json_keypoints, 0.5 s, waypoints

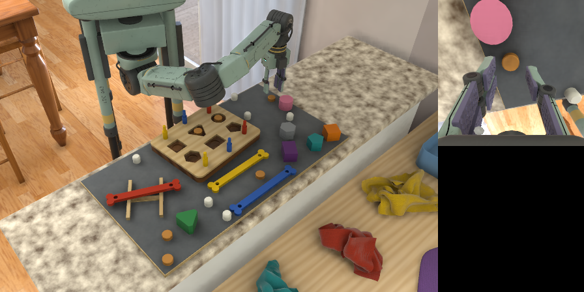R 330 449 71, 0 -1 -100, 19 -98 1, 40. Base. Camera 1500 -88 954, -71 20 -68, 28 96 0
{"arm": {"points": [330.2, 449.7, 191.2, 324.6, 478.2, 71.1, 335.9, 419.7, 71.4]}, "base": [0.0, 0.0, 0.000]}

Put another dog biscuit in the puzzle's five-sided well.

{"arm": {"points": [332.0, 450.0, 158.3, 326.3, 478.4, 38.1, 337.4, 420.7, 38.4]}, "base": [-0.2, 0.1, 0.000]}
